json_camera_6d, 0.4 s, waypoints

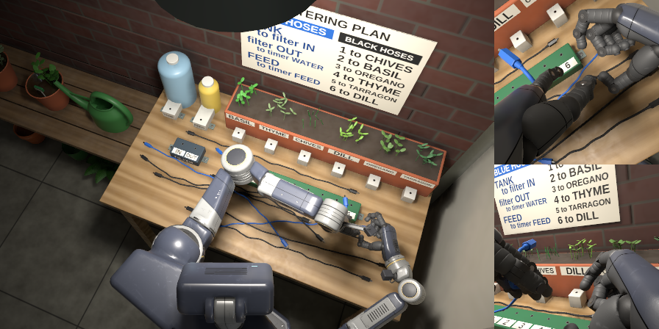R 354 194 1401, -66 -26 71, 33 -94 -4, 25, tips 16 19 106, 16 75 108, 7 44 74, -10 40 66, -21 39 60. L 262 236 1347, -3 80 60, -38 54 -75, 49, tips 68 -87 86, 34 -145 94, 6 -157 98, -23 -148 93, -49 -122 84. Base. Camera 2372, -2 -42 -91
{"right": {"position": [0.354, 0.194, 1.401], "rotation": [-0.676, -0.210, -0.707, 0.332, -0.942, -0.038], "gripper": 0.025, "thumb": [0.016, 0.019, 0.106], "index": [0.016, 0.075, 0.108], "middle": [0.007, 0.044, 0.074], "ring": [-0.010, 0.040, 0.066], "little": [-0.021, 0.039, 0.060]}, "left": {"position": [0.262, 0.236, 1.347], "rotation": [0.926, 0.249, -0.284, -0.377, 0.544, -0.750], "gripper": 0.049, "thumb": [0.068, -0.087, 0.086], "index": [0.034, -0.145, 0.094], "middle": [0.006, -0.157, 0.098], "ring": [-0.023, -0.148, 0.093], "little": [-0.049, -0.122, 0.084]}, "base": [0.000, 0.000, 0.000]}

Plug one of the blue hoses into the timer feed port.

{"right": {"position": [0.354, 0.194, 1.402], "rotation": [-0.676, -0.210, -0.706, 0.332, -0.943, -0.038], "gripper": 0.026, "thumb": [0.016, 0.019, 0.106], "index": [0.016, 0.076, 0.107], "middle": [0.007, 0.044, 0.074], "ring": [-0.010, 0.041, 0.066], "little": [-0.021, 0.039, 0.060]}, "left": {"position": [0.292, 0.204, 1.359], "rotation": [0.902, 0.194, -0.386, -0.397, 0.726, -0.562], "gripper": 0.050, "thumb": [0.068, -0.087, 0.086], "index": [0.034, -0.146, 0.093], "middle": [0.006, -0.157, 0.098], "ring": [-0.023, -0.149, 0.091], "little": [-0.049, -0.124, 0.082]}, "base": [0.000, -0.001, 0.000]}
